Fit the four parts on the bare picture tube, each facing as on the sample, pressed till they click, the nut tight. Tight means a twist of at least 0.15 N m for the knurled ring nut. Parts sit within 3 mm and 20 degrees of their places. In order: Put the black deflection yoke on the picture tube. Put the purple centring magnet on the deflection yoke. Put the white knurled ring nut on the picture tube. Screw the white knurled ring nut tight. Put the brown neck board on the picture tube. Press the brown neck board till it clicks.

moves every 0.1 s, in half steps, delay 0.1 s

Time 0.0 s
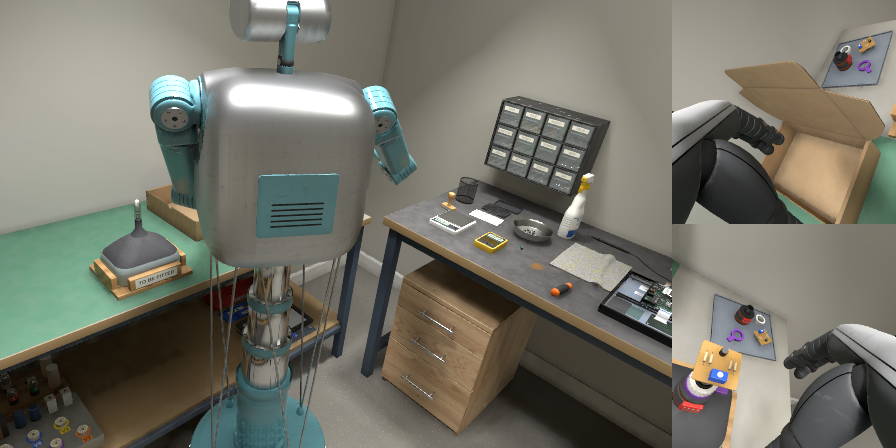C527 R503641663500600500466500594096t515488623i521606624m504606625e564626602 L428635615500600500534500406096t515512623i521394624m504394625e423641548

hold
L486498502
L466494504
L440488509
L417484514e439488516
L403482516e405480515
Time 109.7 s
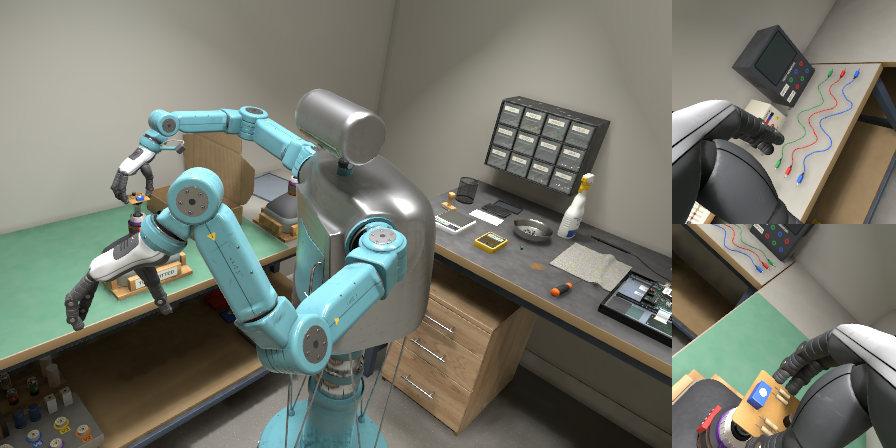C527 R377659566502600498431500427053t516512625i524580626m506580625e447616630 L438620395500600500594500535096t515512623i521394624m504394625e503629398

Rt500499500i500502500m500502500
Rt500498500i500502500m500502500
Rt500498500i500503500m500503500
Rt500497500i500504500m500504500
Rm500503500
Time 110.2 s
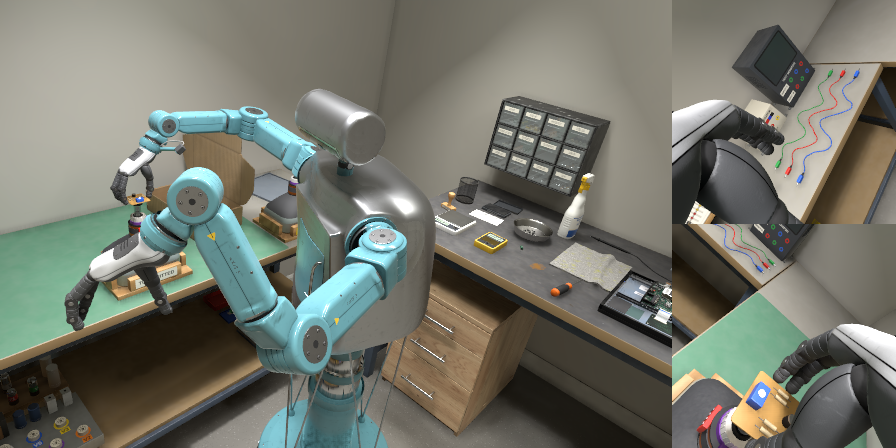C527 R377659566502600498431500427057t516510625i524582626m506582625e447616630 L438620395500600500594500535096t515512623i521394624m504394625e503629398

Rt499499500
hold
R500496500
R500484500
R499472499t500501500i500498500m500497500
R496472493t500507500i500492500m500492500
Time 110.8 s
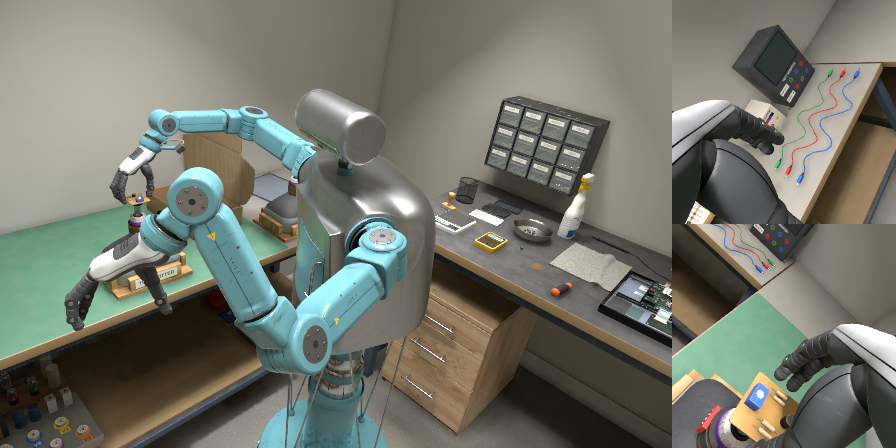C527 R377657566502600498431500427062t515508625i524585626m506585625e447615630 L438620395500600500594500535096t515512623i521394624m504394625e503629398

R492478488t500510500i500490500m500495500
R486486485501500501500i500495500m500495500
R485494484503500503500t500503500i500496500m500495500
R485500484m500499500
R487502482501500501500t500507498i499494499m500496499
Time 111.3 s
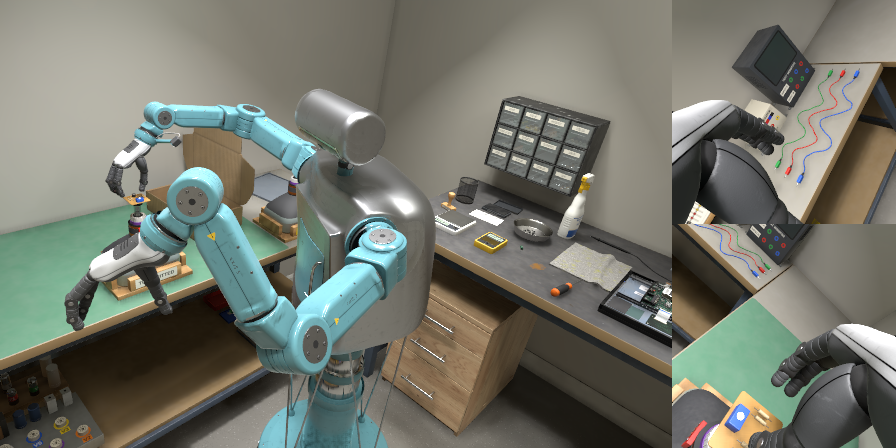C527 R374653562501600499431500427044t515517625i524576626m506576625e444613626 L438620395500600500594500535096t515512623i521394624m504394625e503629398

R492502488t500502500i500499500m500499500
Rt500501500
R500500500i500502500
Rt500499500
R500502500e503490497
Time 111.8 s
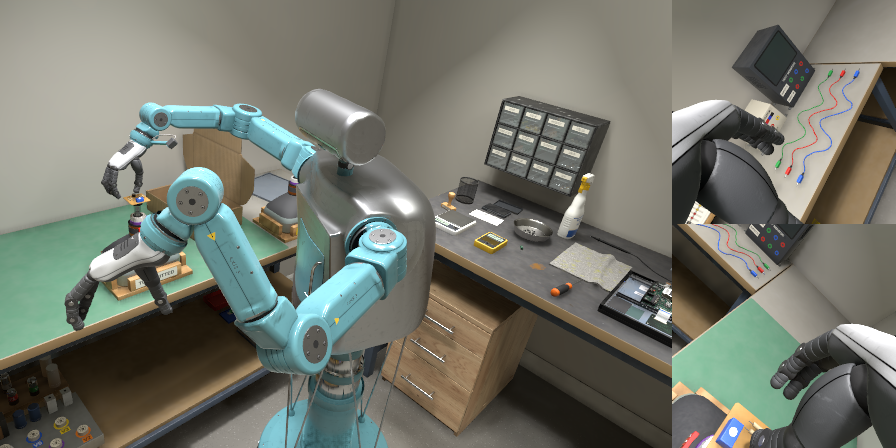C527 R373653560500600499431500427041t515519625i524575625m506575625e443613624 L438620395500600500594500535096t515512623i521394624m504394625e503629398

R500514500e501496501
R500526500
R499534501
R499530501
R501526501
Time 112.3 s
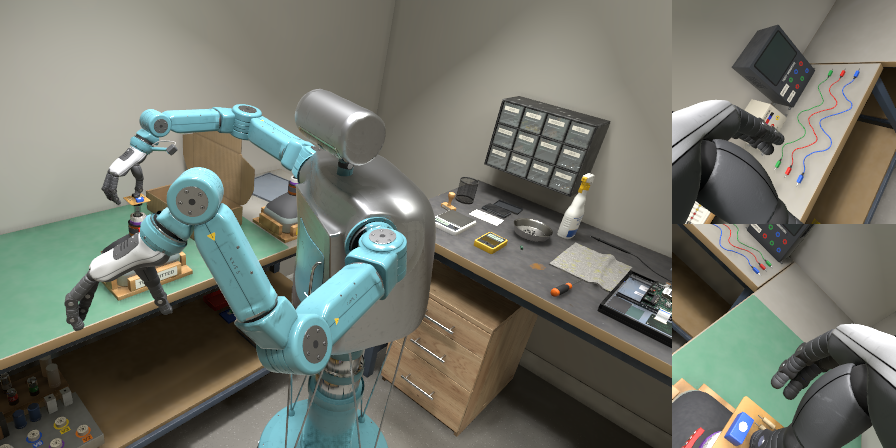C527 R373658560500600499431499427042t515518624i524575625m506575625e443614625 L439619395500600500594500535096t515512623i521394624m504394625e502629398

R501536501
R500536503
hold
R498536504
hold
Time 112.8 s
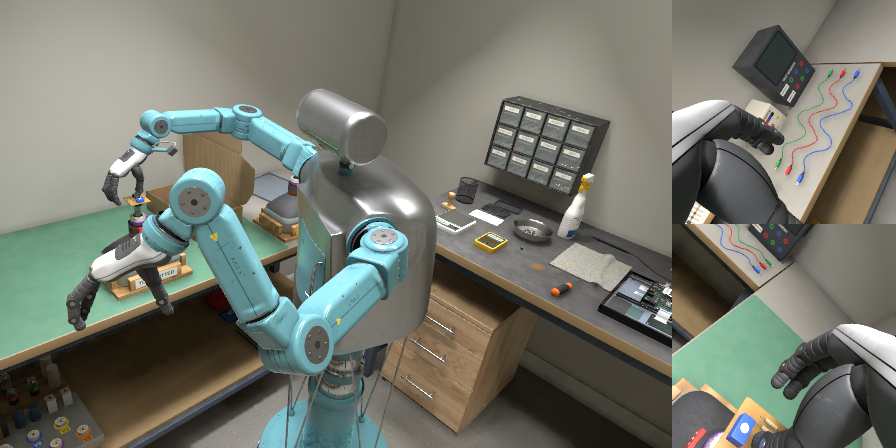C527 R373658560500600500431500427042t514518624i524575625m506575625e443614624 L439620394500600500594500535096t515512623i521394624m504394625e503629398

R498532504t502501501
R498524504
R498512504t503501501
R498500504
R500488503
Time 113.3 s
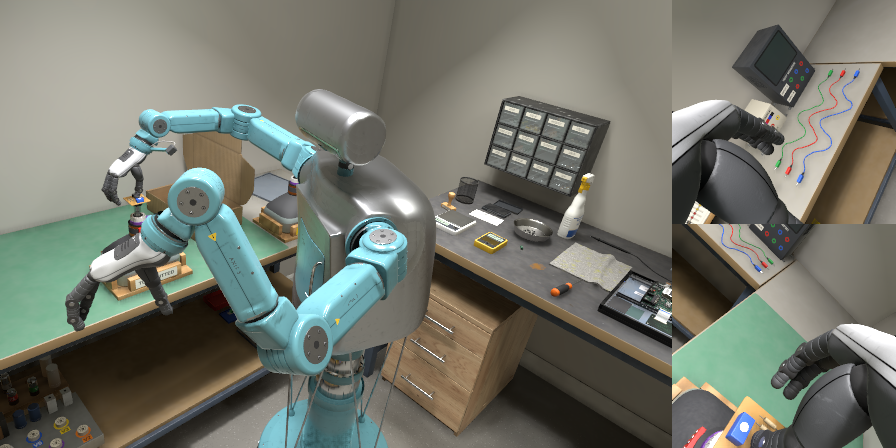C527 R373658560501600501431501427041t516519625i524575625m506575625e443614624 L438620395500600500594500535096t515512623i521394624m504394625e502629398

R500474500
R500468500t499500500
R500480500
hold
hold
